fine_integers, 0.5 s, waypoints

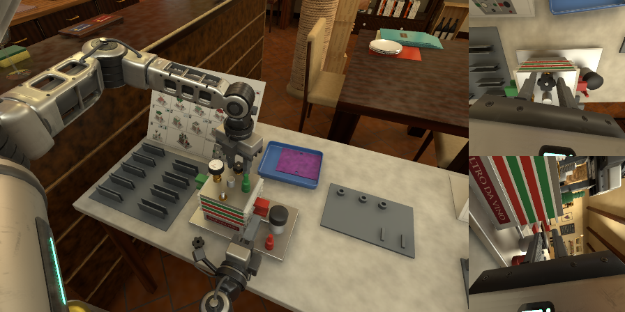R 426 80 96, 86 51 0, 1 0 100, 21. L 473 215 151, 0 0 -100, 28 -96 0, 40. Base. Camera 192 -179 662, 40 59 -70, 82 -57 -1
42616,7951,9612,9095,15973,15961,2142,47306,21531,15064,-31087,-4415,-23,4042,0,0,0

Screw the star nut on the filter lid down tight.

42608,7953,9598,9093,15974,15959,2142,47330,21583,15050,-24261,-20015,74,4042,5,-3,-1
